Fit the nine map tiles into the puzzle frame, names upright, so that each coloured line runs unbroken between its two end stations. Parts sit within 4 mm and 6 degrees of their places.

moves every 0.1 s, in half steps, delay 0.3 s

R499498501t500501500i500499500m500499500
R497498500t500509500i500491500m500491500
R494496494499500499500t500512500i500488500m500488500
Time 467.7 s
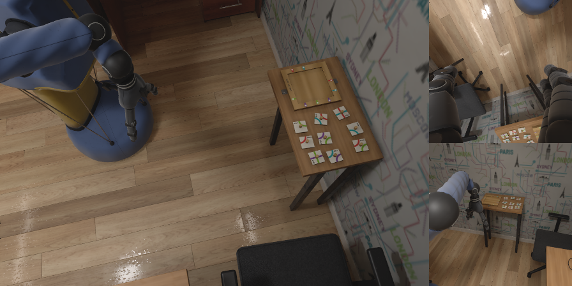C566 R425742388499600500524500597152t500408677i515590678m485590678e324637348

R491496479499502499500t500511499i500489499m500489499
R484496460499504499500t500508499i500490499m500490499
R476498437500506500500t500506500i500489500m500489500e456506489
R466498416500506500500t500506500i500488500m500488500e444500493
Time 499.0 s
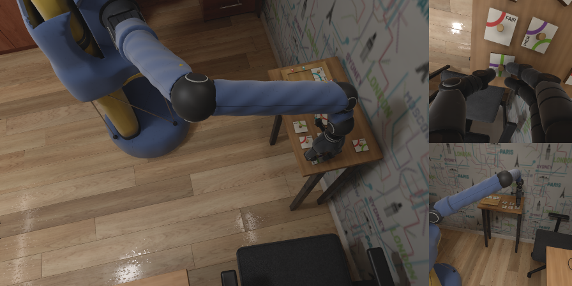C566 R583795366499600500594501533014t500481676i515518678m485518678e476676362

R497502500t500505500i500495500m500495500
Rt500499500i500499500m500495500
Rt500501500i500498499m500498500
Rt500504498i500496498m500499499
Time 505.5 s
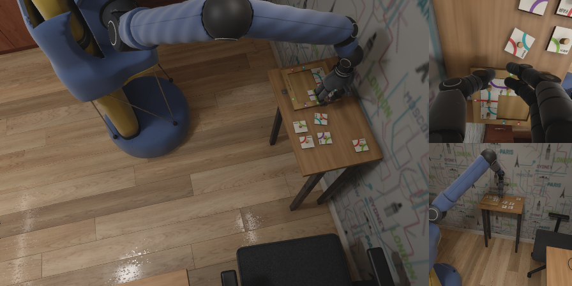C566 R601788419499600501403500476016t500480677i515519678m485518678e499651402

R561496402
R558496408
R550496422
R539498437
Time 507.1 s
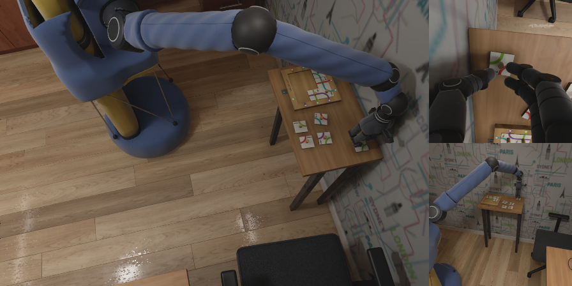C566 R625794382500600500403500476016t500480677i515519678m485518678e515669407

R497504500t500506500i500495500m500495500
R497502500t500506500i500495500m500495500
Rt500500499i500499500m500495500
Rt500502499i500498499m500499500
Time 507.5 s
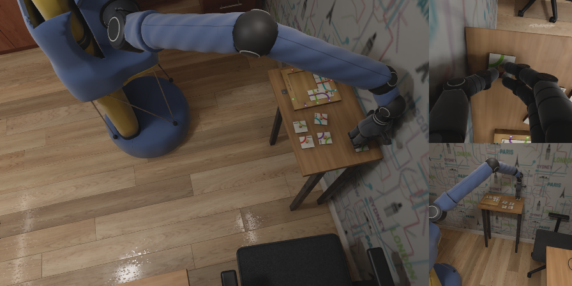C566 R626797382500600500403500476005t500486677i515514678m485513678e515670406

Rt500505498i500495498m500499499
Rt500507498i500494498m500498499
R496494501m500498499
R496484501
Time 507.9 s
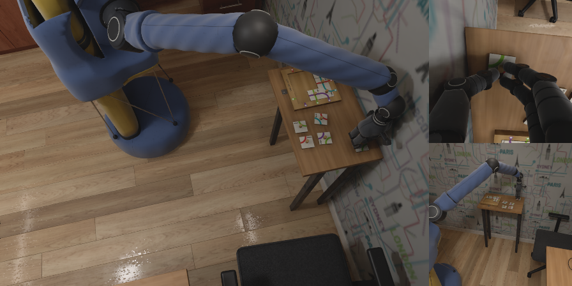C566 R626797382500600500403500476002t500487677i515514679m485509678e515671406

R497472503500502500500
R496462507500504500500
R491456514500508500500t500503499i500495498m500501500
R481456529500518500500
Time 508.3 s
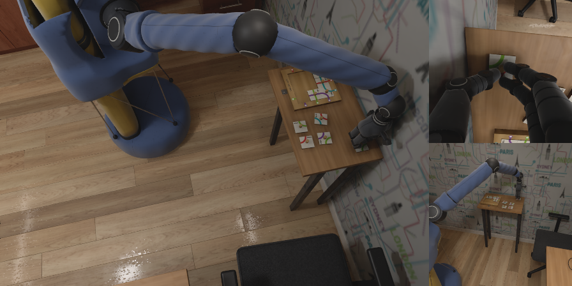C566 R625795382500600500403500477000t500489677i515514679m485508677e515669406

R471460547500530500500i500494498
R459474570500546500500
R449488585500558500500e478496468
R443496596501564501500e478504463
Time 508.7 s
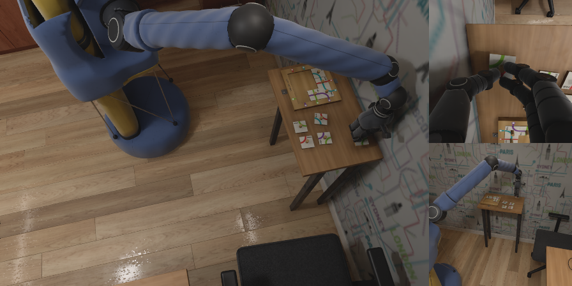C566 R622787388500600500401500490001t500488677i515514679m485508677e510663405

R441496601501566501500e482508467
R440496605500568503500t500504498i500493497e486512471
R438496606501570501500t500505498m500499500e492514474
R440498605501570501500e495516477
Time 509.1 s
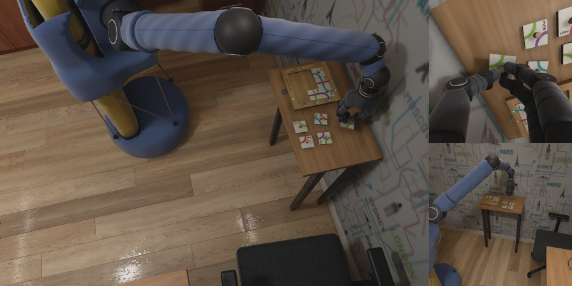C566 R611786407501600500406501534001t500488677i515514679m485509677e502661397

R438498603503568503500
R440498602503566503500
R446498596501562501500
R452504582501554501500
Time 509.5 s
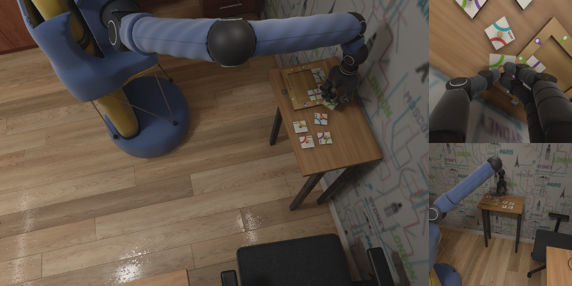C566 R599786429501600499435501576000t500489677i515514679m485508677e499662391

R459514567501544501500
R472522546501532501500
R482524531501520501500
R490514515503510500500
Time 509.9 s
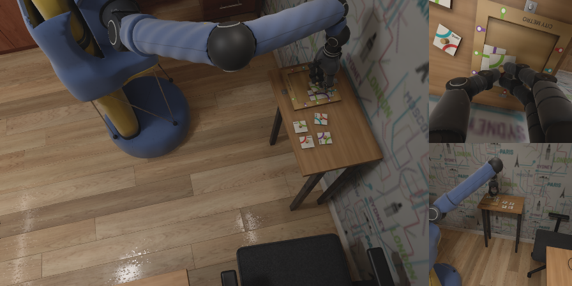C566 R589787446501600499469501595000t500489677i515514679m485508677e500664390

R494502506t500504499i500494498
Rt500503499i500495498m500501500
R497496500
Ri500494498
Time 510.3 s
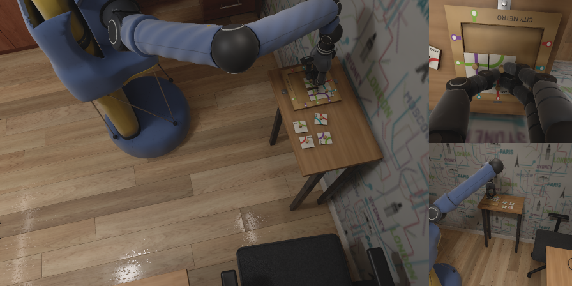C566 R587791450500600500479500598000t500489677i515514679m485508677e501666390

hold
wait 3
R500502497500496500500
R502506496500492500500
R500506497500492500500
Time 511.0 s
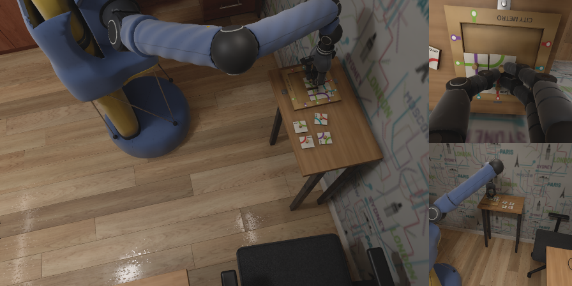C566 R587791450500600500479500598001t500488677i515514679m485509677e501667390

R499504501
R497504503
R499504501
R500504500
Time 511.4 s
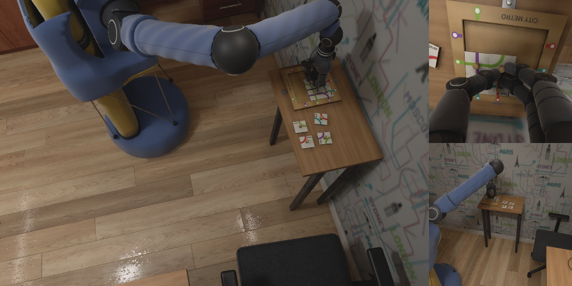C566 R587793450500600500474500597001t500488677i515514679m485509677e502667390

R501504499
R503504497
R503502497t500502499i500496498
Rt500501500i500498500
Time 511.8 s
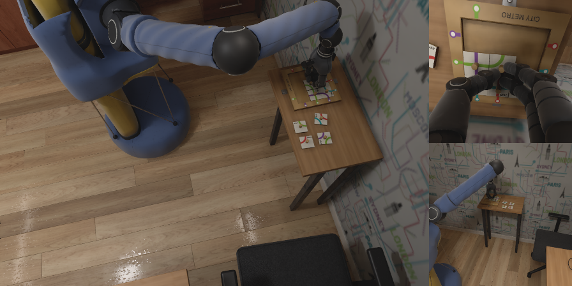C566 R588795450500600500474500597001t500488677i515514679m485509677e503668390

R499500499t500499500i500500499m500501500
Rt500497500i500501500m500503500
Rt500496500i500503500m500504500
Rt500494500i500504500m500505500
Rt500491500i500507500m500507501
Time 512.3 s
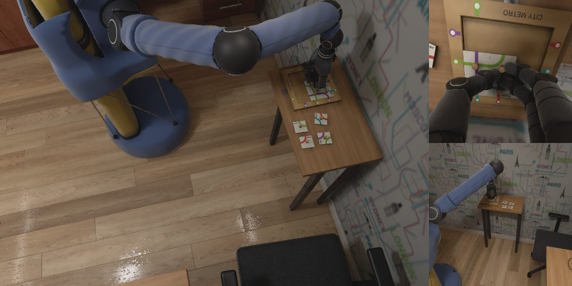C566 R588795449500600500474500597002t500488677i515516679m485509677e503668391

Rt500491500
Rt500492500i500506500m500504501
R499496501
R499486501
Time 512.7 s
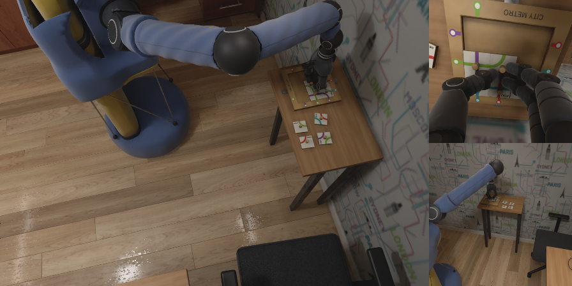C566 R588796449500600500474500597013t500482676i515520678m485515678e503668391

R497472500t500501500i500501500
R496460496500496500500t500503500i500496500m500501500
R497460489500488500500t500504500i500495500
R501474472500472500500
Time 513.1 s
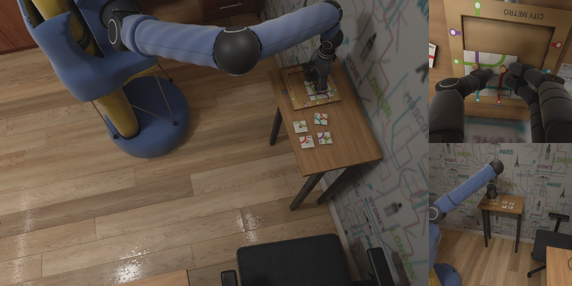C566 R588794449500600500474500597023t500476676i515524678m485518678e502667390

R504490452500454500500
R504498432500436500500e483482497
R506496419497422500500e482478498
R506494414499416499500e482482495
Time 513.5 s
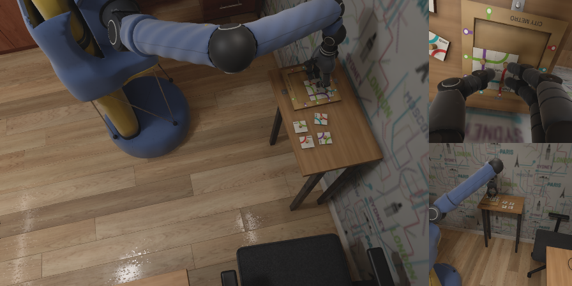C566 R589788445500600500460500592017t500479676i515520678m485519678e499664389

R505496412499416499500
R505498418499422499500
R506496428499430499500
R504502444497444500500
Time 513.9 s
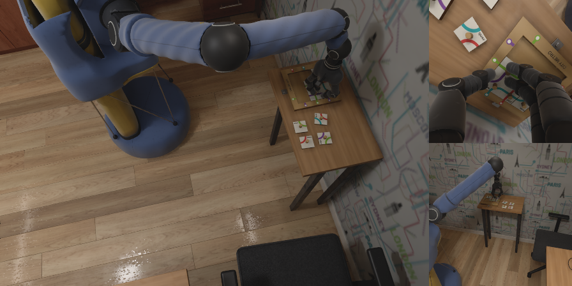C566 R590788428500600501417499556017t500480676i515519678m485519678e493659387

R502512462499462499500
R499516479499478499500
R497508491
hold
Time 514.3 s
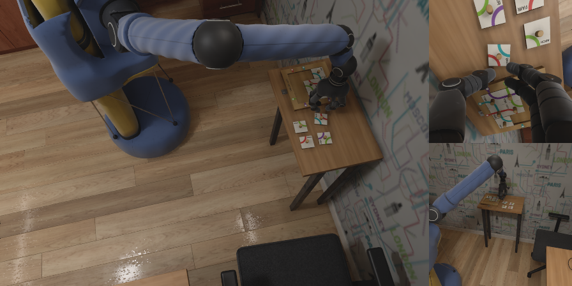C566 R592789413500600500401500513017t500480676i515519678m485519678e491657388

hold
hold
hold
R497504500
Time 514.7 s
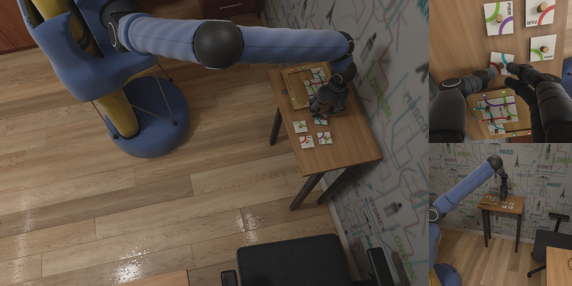C566 R592791411500600500400500506017t500480676i515519678m485519678e491657387

R497510500
R497516500
R497518500t500503500i500496500m500496500
R497516500t500504500i500495500m500495500
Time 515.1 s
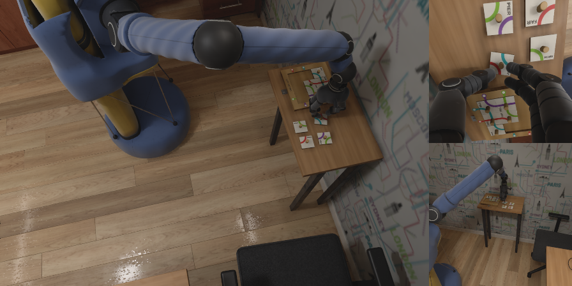C566 R592793411500600500400500507017t500480676i515519678m485519678e492658387

R499512501t500504500i500495500m500495500
R499506501t500504500i500495500m500495500
Rt500504500i500495500m500495500
R496498501t500504500i500495500m500495500
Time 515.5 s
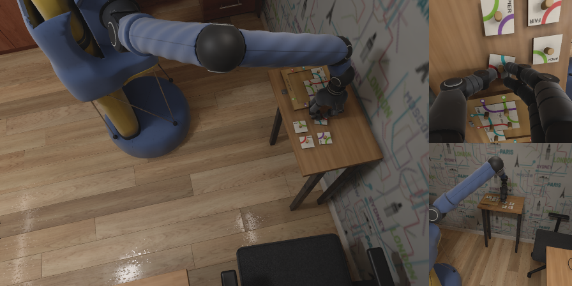C566 R592797411500600500400500507009t500483676i515515678m485514678e493660387

Rt500501500i500499500m500498500
Rt500503499i500497499m500499499
Rt500505497i500496498m500498498
R497496500
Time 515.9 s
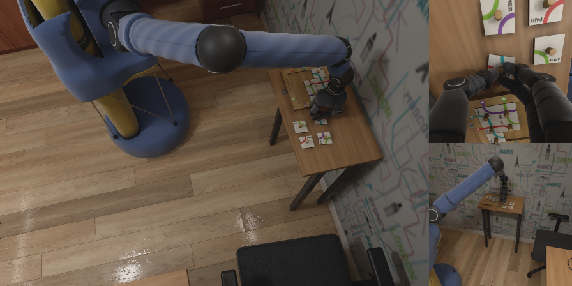C566 R592797411500600500400500507003t500485677i515512679m485509678e493660386

R497486500t500506498i500495498m500498499
R499472501t500505499
R497460506500504500500
R496456510500512500500
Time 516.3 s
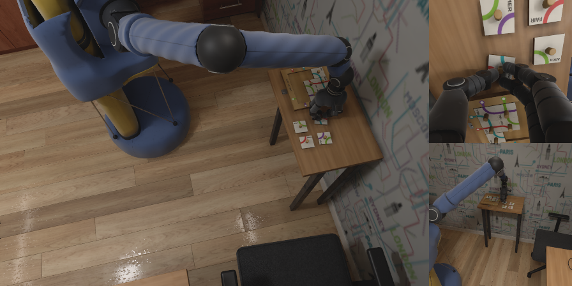C566 R592797411500600500400500507001t500486676i515513678m485508676e493660386

R494458517500530500500
R491462528500548500500
R491474542500568500500
R488488551500582500500
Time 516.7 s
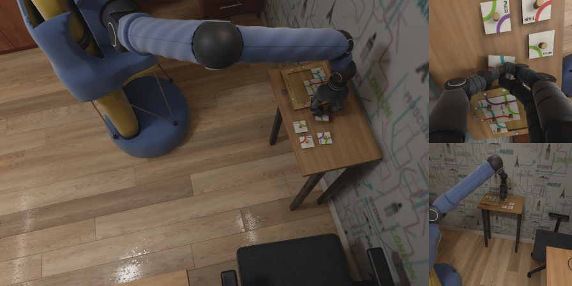C566 R591789413500600500402500517000t500487676i515513678m485507676e490657387

R488496553501590501500
R488498553501590501500e523542486
R488496553500590500500e523544486
R488496553500590500500
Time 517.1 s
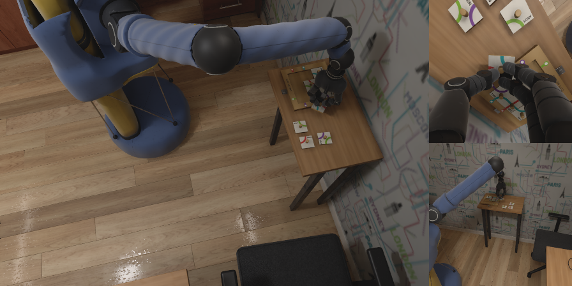C566 R589786423500600500426500567000t500487677i515513678m485507676e491661384

R488496553501590501500
R488496553501588501500
R488498553501588499500
R488496553501590499500
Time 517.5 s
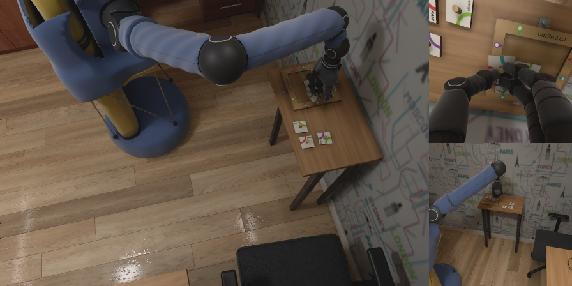C566 R587786434500600499483500599000t500487677i515513678m485507676e495667383

R488496553503590500500
R489496552501588501500
R488498551501588501500
R488498551501586499500
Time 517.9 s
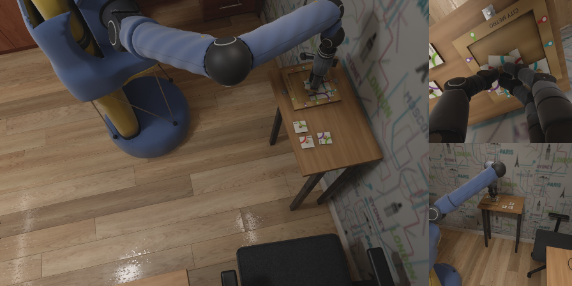C566 R585786445500600500546500589000t500487676i515513678m485507676e498670384

R489504546501578499500e518506516
R491510539501566499500
R492518530501548501500
R494522520501530501500
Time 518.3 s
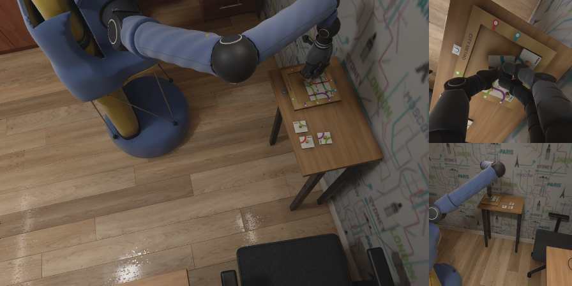C566 R583787456500600499589500545000t500487676i515513678m485507676e502671388

R496514510501514499500
R496502504501504499500
R497496500
hold
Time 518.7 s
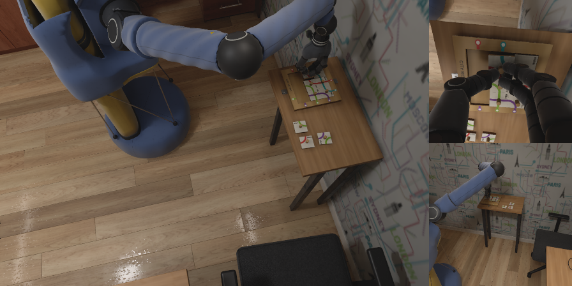C566 R583791460500600500598501521000t500487676i515513678m485507676e505673389

R497498500
R497502500
R497504500
R499506501500502500500
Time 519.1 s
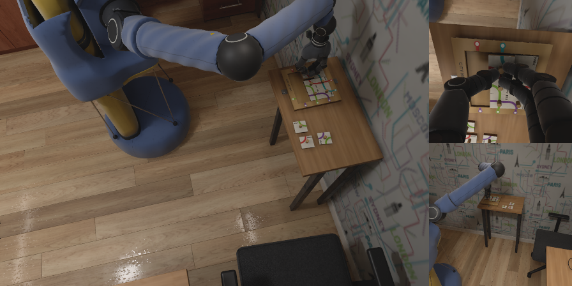C566 R583791460500600500598500521000t500487676i515513678m485507676e505673389

R499506501
R497504500
R497504500
R499504501
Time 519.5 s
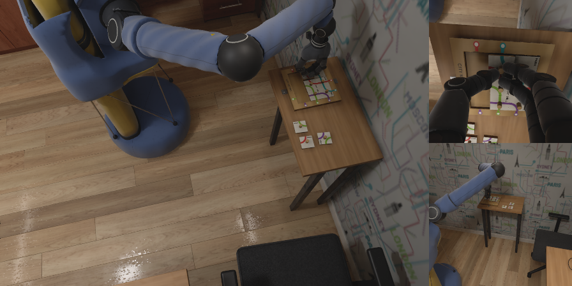C566 R583793460499600500598501521000t500487676i515513678m485507676e505674389

R501504501
R501502501
R501500501t500503498i500495498
R499500501t500501499i500498499
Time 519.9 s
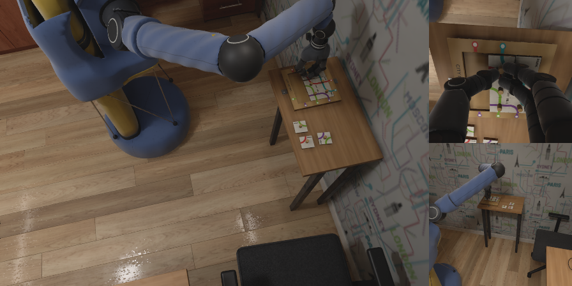C566 R583795460499600500598500521000t500487676i515513678m485507676e506674389

R499500501t500499500i500501500m500501500
Rt500498500i500503500m500503500
Rt500497500i500504500m500504500
Rt500496500i500505500m500505500
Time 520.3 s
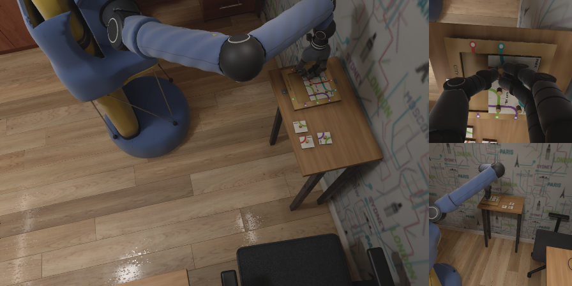C566 R583795460499600500598500521002t500486676i515513678m485507676e506674390

Rt500494500i500504500m500508501
Rm500507501
R496496501t500496500m500506501
R496486501t500497500m500503501
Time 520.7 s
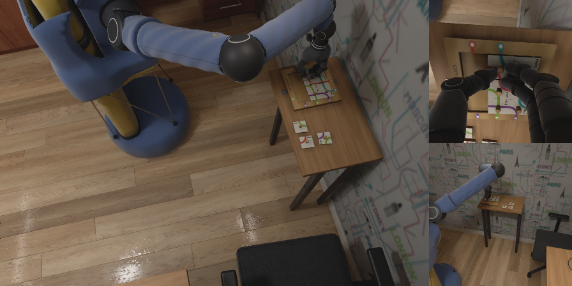C566 R583796460500600500598500521011t500482676i515518678m485513676e506674390

R497472500t500500501
R499462496t500502501
R499460487t500502500
R502474470e486486494
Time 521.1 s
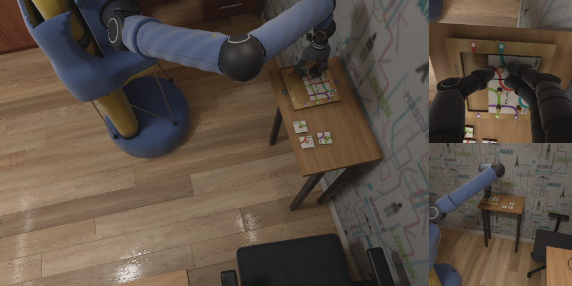C566 R583793460500600500598500521019t500477677i515519678m485518678e506674389

R505488451e482484493
R507496427e478496477
R509496408499502499500
R509498397e472506465
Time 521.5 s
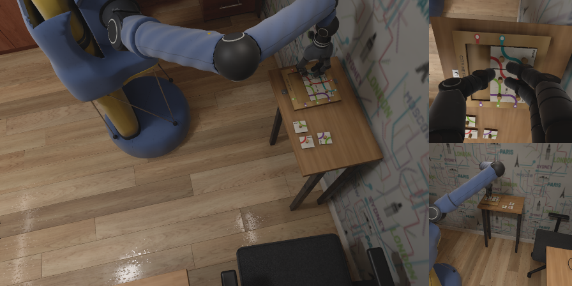C566 R584788454499600500598500521017t500479677i515519678m485518678e502670387

R511498393500502500500e472494477
R512494391e474498475
R512496389497504500500
R511498387
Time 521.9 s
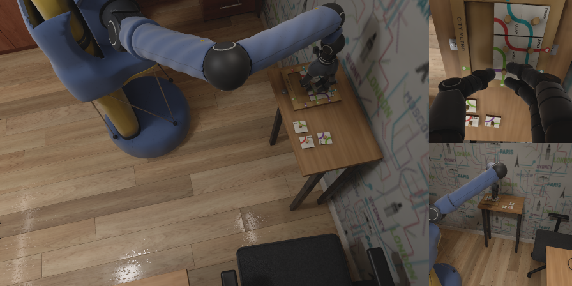C566 R587788433500600501598500520017t500479677i515519678m485518678e495670380

R511498390
R512496394499502499500e487490495
R511496398e491482505
R509494414497502500500
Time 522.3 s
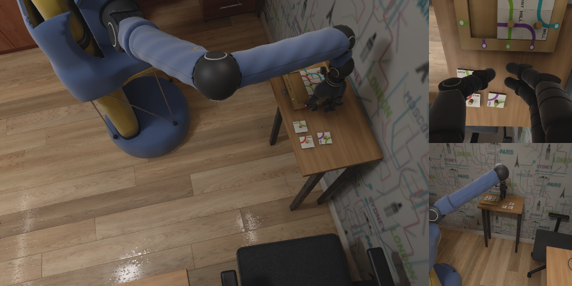C566 R590788409500600501598500518017t500479677i515519678m485518678e489673373

R506498431
R505508451
R501518469
R500512486
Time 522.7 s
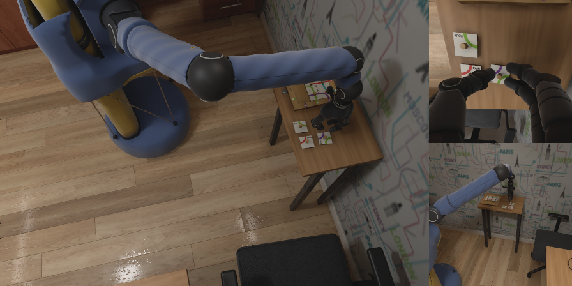C566 R592788390499600501599501517017t500479677i515519678m485518678e487671373

R497502497
hold
hold
R497504503
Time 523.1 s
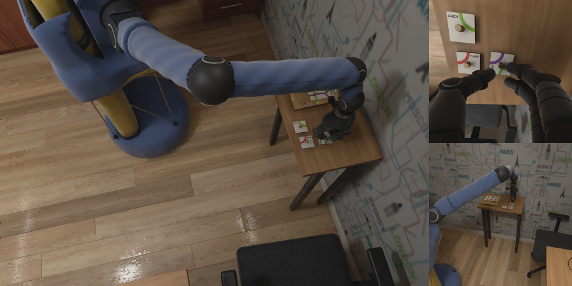C566 R593791386499600500599501517017t500479677i515519678m485518678e487672372

R497512503
R497518500
R497518500t500504500i500495500m500496500
R496514501t500505500m500495500
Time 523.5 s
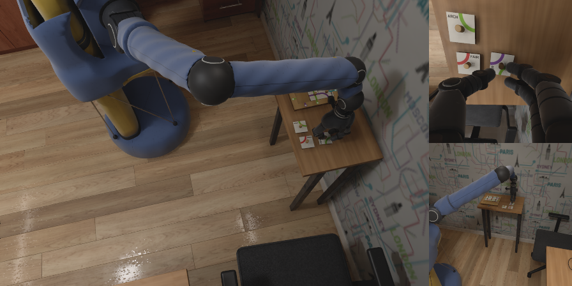C566 R593793386499600500599501517017t500479677i515519678m485518678e487673371

R497510503t500505500i500494500m500495500
R499504501t500505500i500494500m500495500
R499500501t500505500i500494500m500495500
Rt500500499i500499500m500495500
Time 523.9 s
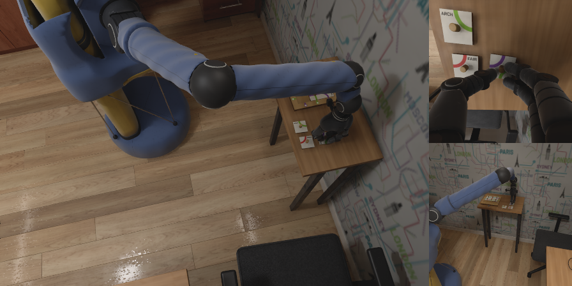C566 R592797386499600500599501517008t500484677i515514678m485514678e488675371

R497500500t500502499i500498499m500498500
Rt500505498i500496498m500499499
Rt500507498i500495498m500498499
R497496500
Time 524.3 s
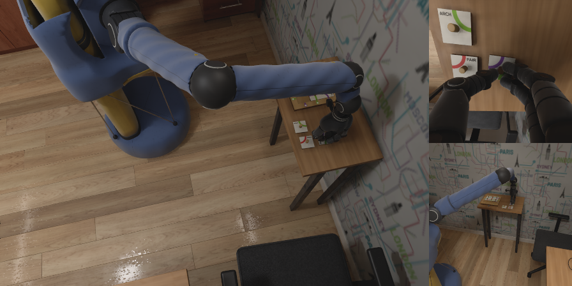C566 R593797386499600500599501517003t500485677i515512679m485509678e488676371

R499486501i500494498m500499499
R499474501
R496460504499496499500t500504499i500494498m500501500
R494456508500488500500t500502499i500495498
R491456517500472500500m500502501
